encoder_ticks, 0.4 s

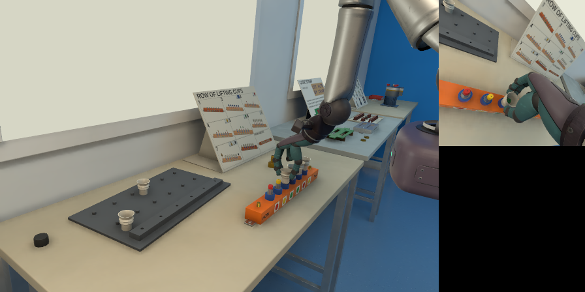R joints 24 47 3 131 2 -36 -4, 423 -117 81, 0 0 -100, 94 -34 0, 27, tips 14 24 124, 24 66 126, 5 66 125, -10 43 56, -22 41 51. Torso joints 844. Base. Camera 129 728 418, 51 -81 -29, -84 -55 6
2316,2583,2085,3544,2068,1641,2005,27,14,24,124,24,66,126,5,66,125,-10,43,56,-22,41,51,844,0,0,2048

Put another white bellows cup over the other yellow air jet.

2318,2530,2087,3559,2063,1680,2005,43,15,18,124,24,76,126,6,76,125,-10,40,64,-21,39,56,844,0,0,2048
